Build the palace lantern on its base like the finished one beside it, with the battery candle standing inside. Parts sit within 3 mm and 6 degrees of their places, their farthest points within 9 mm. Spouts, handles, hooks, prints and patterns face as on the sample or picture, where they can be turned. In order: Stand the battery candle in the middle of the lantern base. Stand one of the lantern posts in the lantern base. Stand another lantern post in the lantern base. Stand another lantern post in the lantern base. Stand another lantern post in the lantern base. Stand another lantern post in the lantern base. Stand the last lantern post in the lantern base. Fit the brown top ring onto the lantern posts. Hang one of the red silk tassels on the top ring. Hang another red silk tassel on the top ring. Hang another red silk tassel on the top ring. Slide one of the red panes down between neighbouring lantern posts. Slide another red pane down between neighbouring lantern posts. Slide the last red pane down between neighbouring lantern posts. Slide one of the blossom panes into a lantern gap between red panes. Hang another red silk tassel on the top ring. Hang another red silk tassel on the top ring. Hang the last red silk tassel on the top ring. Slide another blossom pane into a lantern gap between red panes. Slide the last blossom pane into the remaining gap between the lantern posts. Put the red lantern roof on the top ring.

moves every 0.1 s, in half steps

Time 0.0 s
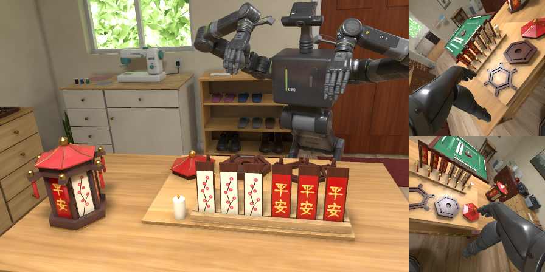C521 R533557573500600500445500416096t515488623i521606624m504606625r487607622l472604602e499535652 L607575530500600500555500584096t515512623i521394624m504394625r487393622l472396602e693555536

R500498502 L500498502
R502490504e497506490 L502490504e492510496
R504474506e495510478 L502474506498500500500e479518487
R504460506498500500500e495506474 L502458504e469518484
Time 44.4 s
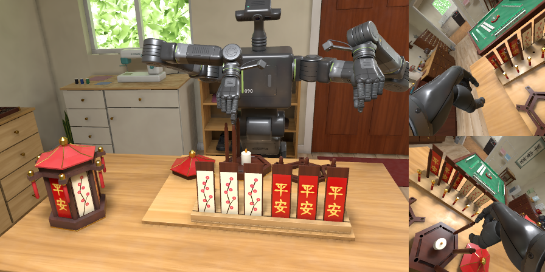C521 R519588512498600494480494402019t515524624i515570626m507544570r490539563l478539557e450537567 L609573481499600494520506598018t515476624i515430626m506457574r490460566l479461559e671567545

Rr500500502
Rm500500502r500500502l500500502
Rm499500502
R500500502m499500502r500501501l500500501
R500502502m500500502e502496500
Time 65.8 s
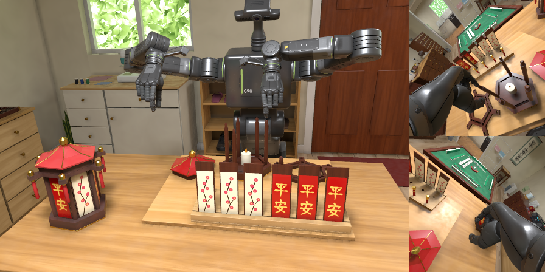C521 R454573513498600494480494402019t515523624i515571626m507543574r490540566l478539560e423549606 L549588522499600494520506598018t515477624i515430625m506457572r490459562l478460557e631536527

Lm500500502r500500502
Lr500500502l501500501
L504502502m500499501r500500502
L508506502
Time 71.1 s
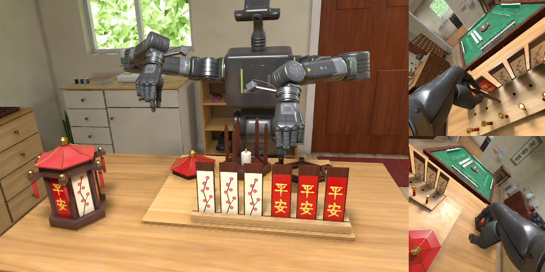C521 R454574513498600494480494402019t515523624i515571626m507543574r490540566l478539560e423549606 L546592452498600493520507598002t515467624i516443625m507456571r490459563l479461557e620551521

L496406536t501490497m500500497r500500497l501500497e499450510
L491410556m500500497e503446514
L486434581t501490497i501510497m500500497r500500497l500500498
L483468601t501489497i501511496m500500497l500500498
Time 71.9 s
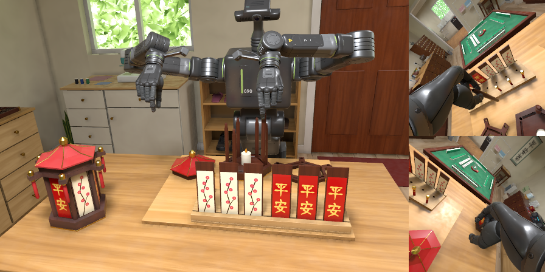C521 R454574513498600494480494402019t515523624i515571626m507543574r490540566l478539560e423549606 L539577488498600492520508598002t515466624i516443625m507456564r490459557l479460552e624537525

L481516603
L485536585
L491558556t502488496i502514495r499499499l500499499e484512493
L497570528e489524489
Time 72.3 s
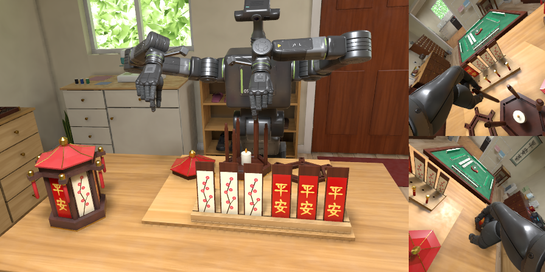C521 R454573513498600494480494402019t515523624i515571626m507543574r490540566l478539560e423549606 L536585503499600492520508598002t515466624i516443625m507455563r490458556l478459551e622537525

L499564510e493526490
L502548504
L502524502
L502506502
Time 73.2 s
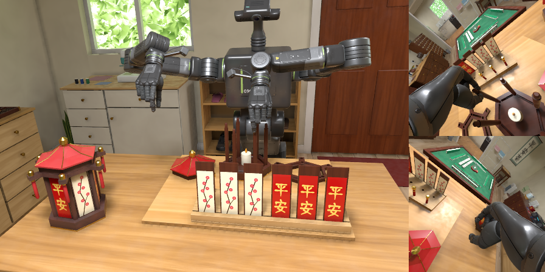C521 R454573513498600494480494402019t515523624i515571626m507543574r490540566l478539560e423549606 L535595503499600493520507598002t515466624i516443625m507455563r490457556l478459551e620542523

L500506502
L502506502500500500500
L502506502
L504508502
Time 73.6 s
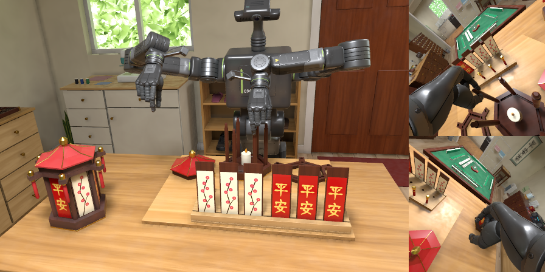C521 R454573513498600494480494402019t515523624i515571626m507543574r490540566l478539560e423549606 L535597503499600493520507598002t515466624i516443625m507455563r490457556l478459551e620543523

L502506502
hold
hold
Lt501493498i501506498
L504500500t500501500i500501500
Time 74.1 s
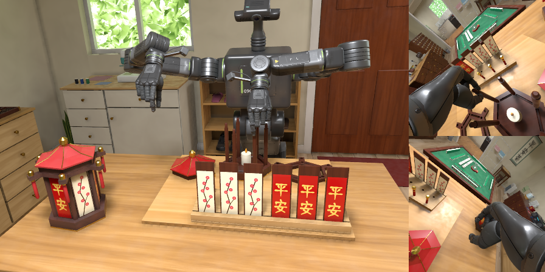C521 R454573513498600494480494402019t515523624i515571626m507543574r490540566l478539560e423549606 L535597503499600493520507598003t515466624i516443625m507455563r490457556l478459551e620543523

Li500499500
L504494502t500502500i500499500
L502478502t500502500i500498500
L502462504t500503500i499497500
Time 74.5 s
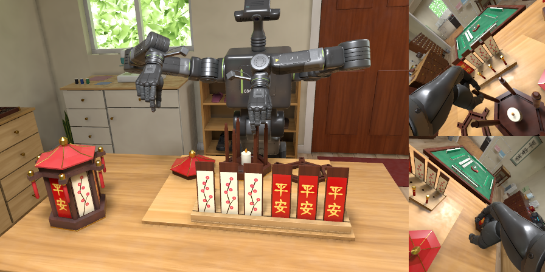C521 R454574513498600494480494402019t515523624i515571626m507543574r490540566l478539560e423549606 L535595503499600493520507598006t515469624i516441625m507455563r490457556l478459551e620543523

L505452510t500508500i499490500m500502503r500500503l500500502
L509452521i499490500m500501503r500501504l500501503
L512468529i500492500m500501507r500502507l501502506e508478508
L512488533502500500500l501501503e506484506
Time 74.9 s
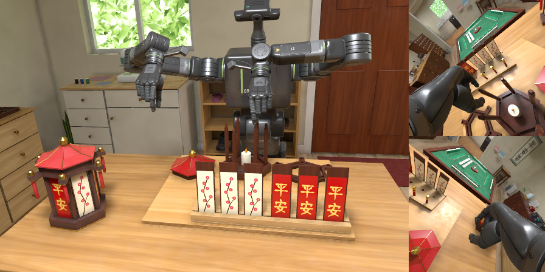C521 R454573513498600494480494402019t515523624i515571626m507543574r490540566l478539560e423549606 L537588507499600493520507598018t515476624i515430625m507457569r490459562l478460556e621538524

L511500523m500500503r500499503
L505500510m499500502r500500502l500500502
Lm499500502r500500502
Lr500501502
Lm500500502l500500502
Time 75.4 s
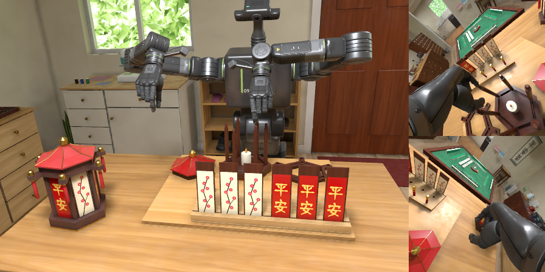C521 R454574513498600494480494402019t515523624i515571626m507543574r490540566l478539560e423549606 L537588509499600494520506598019t515477624i515429626m506457572r490460565l478460558e622538525

L506502502m500500502
L508506500l501500501
L506514500
L502520502
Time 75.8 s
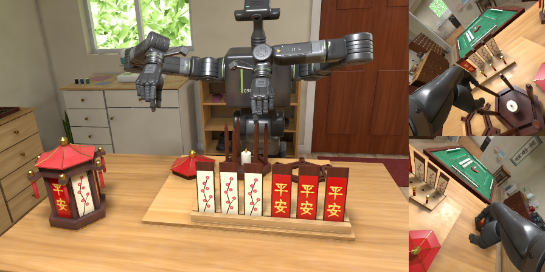C521 R454573513498600494480494402019t515523624i515571626m507543574r490540566l478539560e423549606 L538589509498600494520507598018t515477624i515430625m506457574r490460566l479460559e623538525

L498526504500500500500
L498530504
L500530502i499500500
L502528502
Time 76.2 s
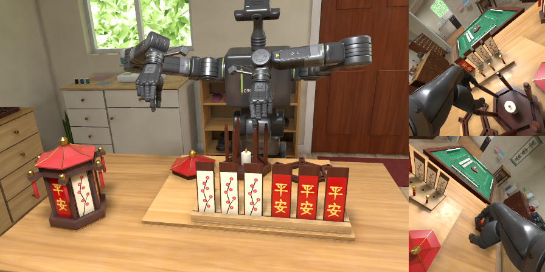C521 R454573513498600494480494402019t515523624i515571626m507543574r490540566l478539560e423549606 L537593509498600492520508598018t515477624i515430625m506457574r490460566l479460559e622540524

hold
hold
L504522502i500500501
hold
L504518502t500504500i500495501
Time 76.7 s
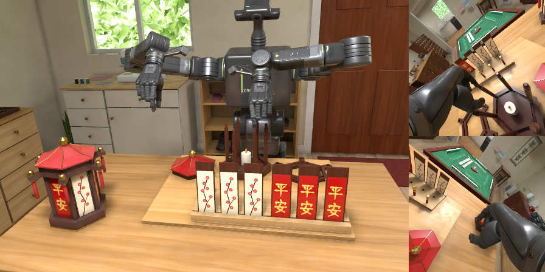C521 R455573513498600494480494402019t515523624i515571626m507543574r490540566l478539560e423549606 L536593509497600491520509598019t515477624i515429625m506457574r490460566l479460559e621541524

L506500502t500507500i500492501
L508478500i500491501
L522454493504494498500e515472513
L541442490502488500500i500499499
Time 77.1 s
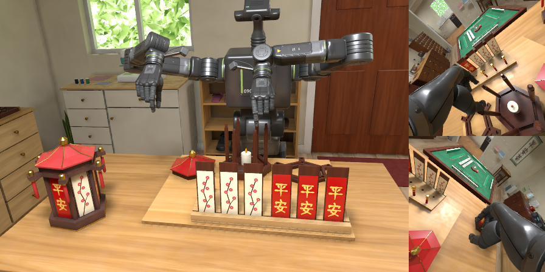C521 R454574512499600494480494402019t515523624i515571626m507543574r490540566l478539560e423549606 L539587508499600494517507598030t515483624i515420626m506457574r490460566l479460559e623538525

L573462482502478500500i500502499
L595494475502472500500
L602526469504470500500
L594550471504470500500e561526511
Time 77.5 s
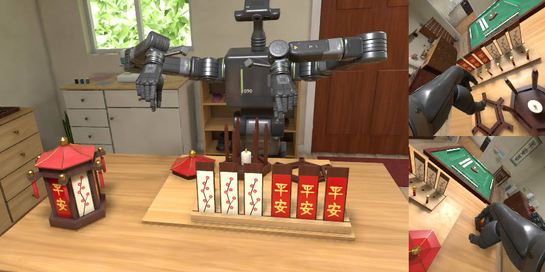C521 R455573513498600494480494402019t515523624i515571626m507543574r490540566l478539560e423549606 L557588503499600495499505600029t515484624i515422625m506457574r490460566l479460559e635539528

L581570474502474500500
L571582480500478500500
L565590481500480498500
L563588481500480500500
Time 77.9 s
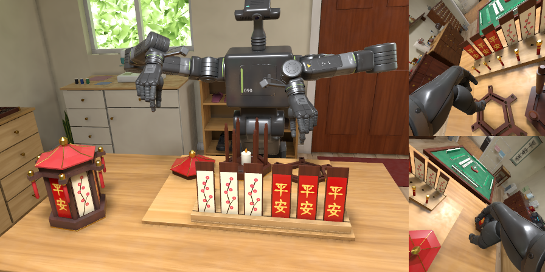C521 R454573513498600494480494402019t515523624i515571626m507543574r490540566l478539560e423548606 L572605498500600496483504598029t515484624i515422625m506457574r490460566l479460559e645547529

L563590481502480500500e536544508
L563590483502482500500
L553590487500484500500
L539584490500488500500
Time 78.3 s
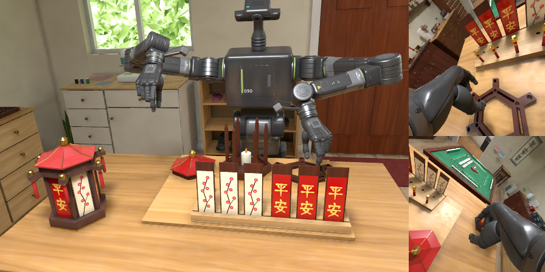C521 R455573513498600494480494402019t515523624i515571626m507543574r490540566l478539560e423549606 L583624495500600497471503596029t515484624i515422625m506457574r490460566l479460559e652557531

L520568495500494500500
L508548498e494518496
L502524500e492504496
Le496500498
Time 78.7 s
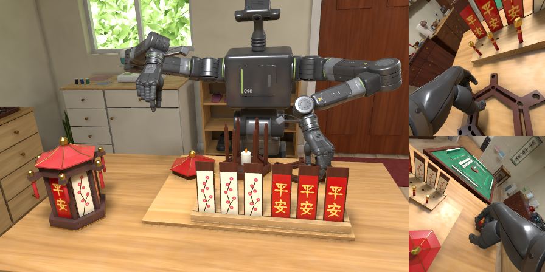C521 R455574513498600494480494402019t515523624i515571626m507543574r490540566l478539560e423549606 L585633494500600497469503595029t515484624i515422625m506457574r490460566l479460559e652562530

hold
hold
L500514502t500498500i500502500
L500528502500498500500t500496500i500505500
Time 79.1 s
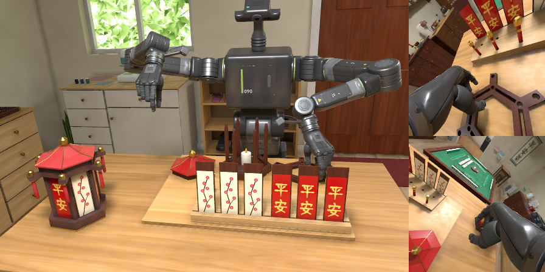C521 R455573513498600494480494402019t515523624i515571626m507543574r490540566l478539560e423549606 L585635494500600497469503595028t515483624i515423625m506457574r490460566l479460559e652563530

L500532502t500496500
L500524502t500496500i500505500
L502514502t500497500i500504500
L502504502t500497500i500504500
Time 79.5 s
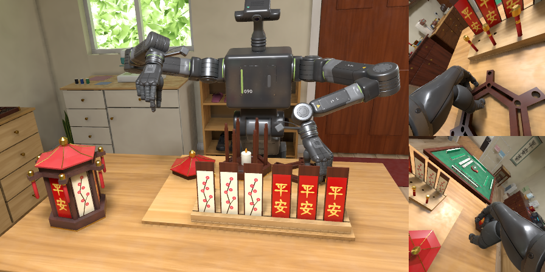C521 R455573513498600494480494402019t515523624i515571626m507543574r490540566l478539560e423549606 L584639494500600497468503595021t515479624i515429625m506457574r490460566l479460559e651566529

Lt500497500i500504500
Lt500496500i500504500
Lt500496500i500505500
Lt500496500i500505500
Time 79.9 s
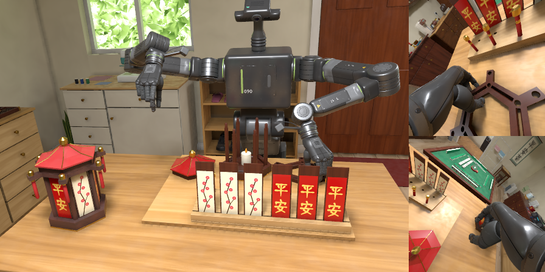C521 R454573513498600494480494402019t515523624i515571626m507543574r490540566l478539560e423549606 L584639494500600498468502595017t515476624i515433625m506457574r490460566l479460559e651566529

L502498500t500496500i500502500
L502492500t500495500i500499500
L502476500t500497499i500504499
L504454502t501490498i502513497m500500498r500500498l500500499
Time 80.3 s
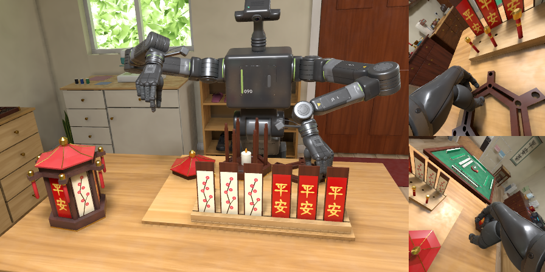C521 R455574513498600494480494402019t515523624i515571626m507543574r490540566l478539560e423549606 L585636494500600498468502595012t515473624i515435625m506457574r490460566l479460559e651565529

L508426502t502484495i503519494m500500497r500500497l500500497e511460511
L510402501t501485496i502516495m500500497
L510388499t499505502i498493503m500500502r500500502l500501502
L508384500t499506503i498492504
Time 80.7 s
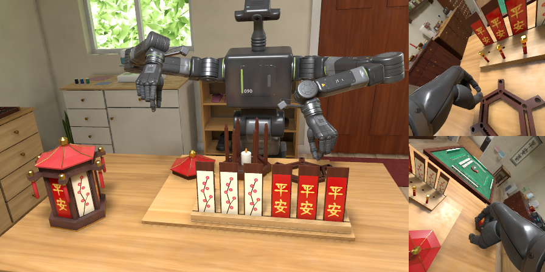C521 R455573513498600494480494402019t515523624i515571626m507543574r490540566l478539560e423549606 L586617494500600497468503595000t515465623i516444624m506457572r490460565l479461558e655556532

L504404500t499503502i499495503e505454512
L502448502t500497501i500502501
Lt500496501i500504501
Lt500496500i501505500
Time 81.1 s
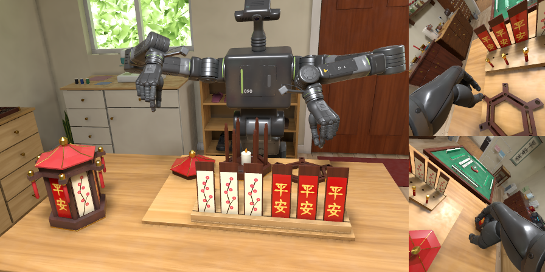C521 R454574513498600494480494402019t515523624i515571626m507543574r490540566l478539560e423549606 L586607494501600497468503595000t515464625i516444626m506457574r490460566l478461560e656550534

Lt500499500
L500510502t500506500i499492499
L498528502t500513500i498484500
L494552504t500517500i499480500
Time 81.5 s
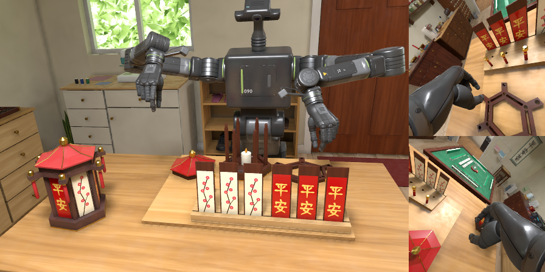C521 R455573513498600494480494402019t515523624i515571626m507543574r490540566l478539560e423549606 L586611494500600497468503595010t515472625i515435625m506457574r490460566l478461560e655552534

L492572502t500515500i499484500
L494584502e487534485
L496582502
L498566502
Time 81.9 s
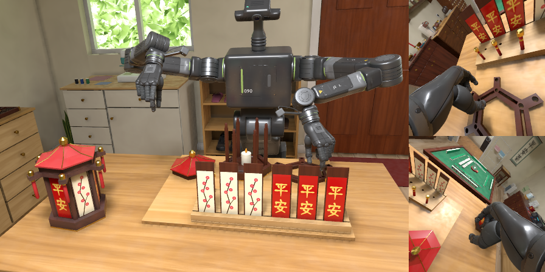C521 R455573513498600494480494402019t515523624i515571626m507543574r490540566l478539560e423549606 L584628494501600498468502595028t515483624i515423625m506457574r490460566l478461560e653559531

L500548504
L502526502
hold
hold
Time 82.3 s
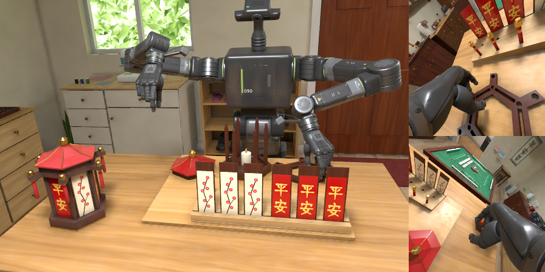C521 R455573513498600494480494402019t515523624i515571626m507543574r490540566l478539560e423549606 L584633494501600497468503595029t515484624i515423625m506457574r490460566l478461560e652562530

hold
L502512500t500494500i500504500
L504526500500502500500t500493500i500505500
L504532500i500505500
L502526500t500495500i500505500
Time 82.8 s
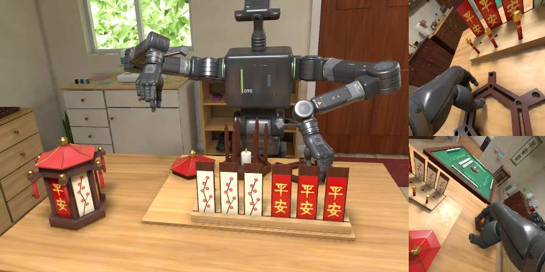C521 R454573513498600494480494402019t515523624i515571626m507543574r490540566l478539560e423549606 L585637493501600498469503595020t515478625i515427625m506457574r490460566l478461560e652565530

L500514502t500496500i500505500
Lt500496500i500505500
Lt500501500i500505500
Li500505500
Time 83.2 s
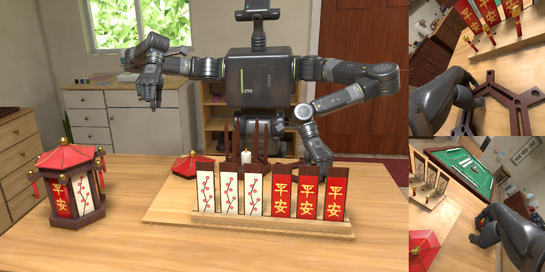C521 R454573513498600494480494402019t515523624i515571626m507543574r490540566l478539560e423549606 L585639494501600498469503595016t515475625i515433626m506457574r490460566l478461560e651566530

Lt500498499i500502499
L502500502t501489498i501509498m500500499r500500499l501499499
Lt501481495i502516495m500500497r500500497l501500497
Lt502477493i503520493l501500497
Li503520493m500500497r500500497l501500497
Li504521493m500500497r500500497l501500497
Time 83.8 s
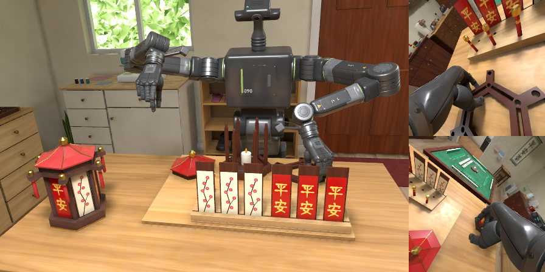C521 R454573513498600494480494402019t515523624i515571626m507543574r490540566l478539560e423549606 L585639494501600498469502595012t515473624i515435625m506457571r490460563l479461557e651566530

Lt502479494m500500497
L502496500m500500497r500500497l500500498
L502492500
L502474500m500500497r500499497l500499498e498480500
